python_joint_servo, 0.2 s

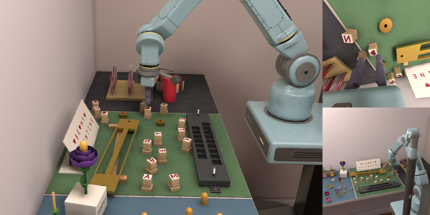R joints -5 35 3 105 -15 46 9, 557 68 70, 1 0 -100, 18 98 0, 27. Torso joints 465. Camera 559 1168 540, -4 -91 -41, -100 2 4
arm.servo_j([-0.095, 0.610, 0.058, 1.841, -0.264, 0.796, 0.163])
arm.gripper.move(0.027)
torso.move(0.465)

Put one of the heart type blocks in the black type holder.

arm.servo_j([-0.102, 0.655, 0.056, 1.852, -0.251, 0.730, 0.183])
